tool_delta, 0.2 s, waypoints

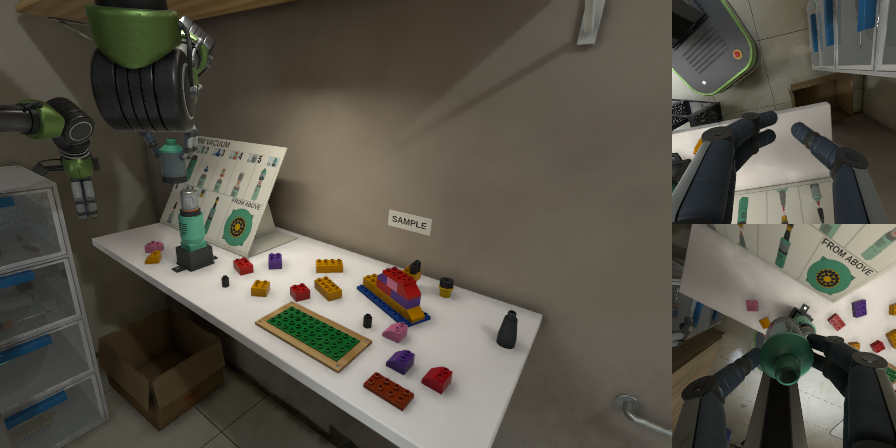R -370 117 808, 0 100 1, 100 0 -7, 45, tips 0 -30 145, 12 32 146, -12 31 146. L -618 278 852, 0 100 0, -57 0 82, 15, tips 0 17 146, 12 -16 147, -12 -16 147. Base. Camera 380, 1 32 95, 100 -3 0

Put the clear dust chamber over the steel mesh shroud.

R476539492499499499485t500516496i500485497m500485497 L500500500500500500501t500501500i500500500m500499500
